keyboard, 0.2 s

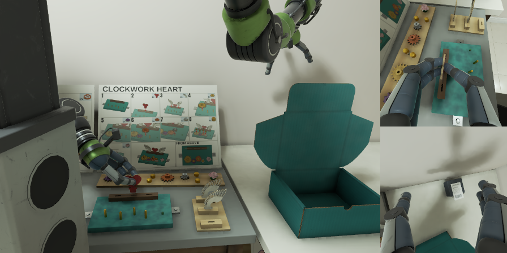R 355 114 1028, 34 81 48, 93 -37 -5, 126, tips 0 -75 146, 12 74 147, -12 74 147. L -147 388 661, 69 70 16, 17 5 -98, 0, tips 0 7 144, 12 -7 146, -12 -7 146. Base. Camera 463, 1 33 94, 100 -3 0

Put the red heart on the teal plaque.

L> d1 f2 s1 i1 q2
